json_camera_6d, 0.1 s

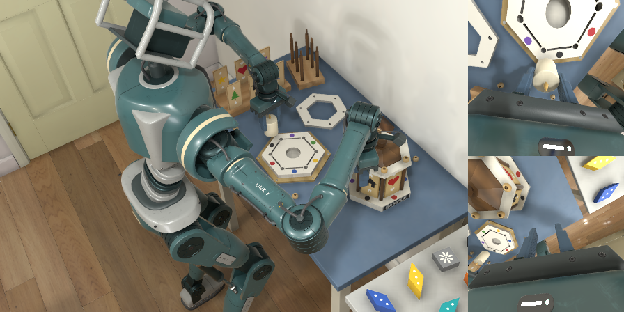R 320 48 1481, 12 66 74, 14 73 -67, 36. L 115 -106 1861, 11 65 75, -77 53 -35, 44. Base. Camera 1413, -12 -66 -74
{"right": {"position": [0.320, 0.048, 1.481], "rotation": [0.983, -0.182, 0.002, 0.136, 0.730, -0.670], "gripper": 0.036}, "left": {"position": [0.115, -0.106, 1.861], "rotation": [0.623, 0.542, -0.564, -0.775, 0.527, -0.349], "gripper": 0.044}, "base": [0.000, 0.000, 0.000]}

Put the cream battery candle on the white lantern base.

{"right": {"position": [0.320, 0.049, 1.481], "rotation": [0.983, -0.182, 0.002, 0.136, 0.731, -0.669], "gripper": 0.036}, "left": {"position": [0.144, -0.086, 1.829], "rotation": [0.622, 0.537, -0.569, -0.774, 0.531, -0.344], "gripper": 0.036}, "base": [0.000, 0.000, 0.000]}
